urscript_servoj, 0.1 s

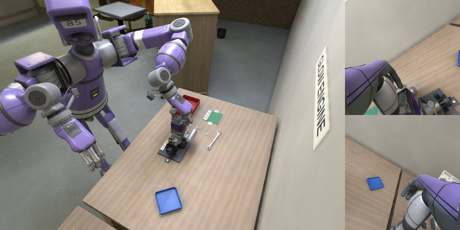R joints 122 80 -74 132 77 -84 53, 428 -273 262, 0 0 -100, 100 -1 0, 69, tips 15 5 125, 21 89 125, 4 89 126, -12 89 122. L joints 135 36 -112 118 62 -77 101, 512 97 162, 0 -1 -100, -97 -23 0, 4, tips 17 -33 106, 18 -61 108, 6 -43 74, -10 -40 66. Torso joints 439. Base. Camera 876 -425 796, -46 58 -68, 79 61 -1
servoj([2.1321, 1.3960, -1.2970, 2.3071, 1.3428, -1.4578, 0.9174]) # right
rq_move(72) # right
set_thumb([0.015, 0.005, 0.125]) # right
set_index([0.021, 0.089, 0.125]) # right
set_middle([0.004, 0.089, 0.126]) # right
set_ring([-0.012, 0.089, 0.122]) # right
servoj([2.3531, 0.6269, -1.9600, 2.0584, 1.0755, -1.3483, 1.7637]) # left
rq_move(245) # left
set_thumb([0.017, -0.033, 0.106]) # left
set_index([0.018, -0.061, 0.108]) # left
set_middle([0.006, -0.043, 0.074]) # left
set_ring([-0.010, -0.040, 0.066]) # left
set_torso([0.439])
set_base([0.000, 0.000, 0.0000])

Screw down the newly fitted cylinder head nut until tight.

servoj([2.1210, 1.3991, -1.3055, 2.3091, 1.3344, -1.4476, 0.9189]) # right
rq_move(71) # right
set_ring([-0.012, 0.088, 0.122]) # right
servoj([2.3250, 0.4484, -1.9497, 1.9153, 1.2354, -1.6206, 2.1930]) # left
set_torso([0.442])
set_base([0.000, 0.000, 0.0001])
